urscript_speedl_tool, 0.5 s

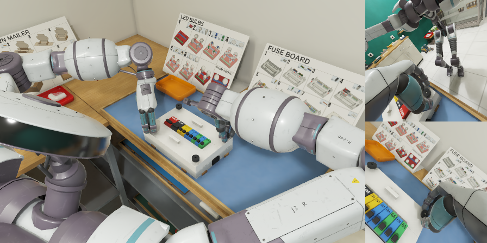R 114 730 779, 1 100 -1, 57 0 82, 17, tips 18 37 153, 33 77 154, 8 71 153. L -168 730 850, 0 100 1, -23 -1 97, 37, tips 22 -29 153, 34 -87 154, 9 -87 154. Camera 824, -4 65 76, 100 6 0

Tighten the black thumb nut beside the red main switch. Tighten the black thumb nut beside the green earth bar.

speedl(in_tool([-0.002, 0.001, 0.000, -0.01, 0.00, -1.47]), a=5) # right
rq_move(199) # right
set_thumb([0.006, -0.003, 0.002]) # right
set_index([0.000, 0.005, 0.001]) # right
set_middle([0.002, 0.017, 0.003]) # right
speedl(in_tool([0.000, -0.001, 0.000, 0.00, 0.00, 0.00]), a=5) # left
rq_move(175) # left
set_thumb([0.000, 0.000, 0.000]) # left
set_index([0.000, 0.000, 0.000]) # left
set_middle([0.000, 0.000, 0.000]) # left
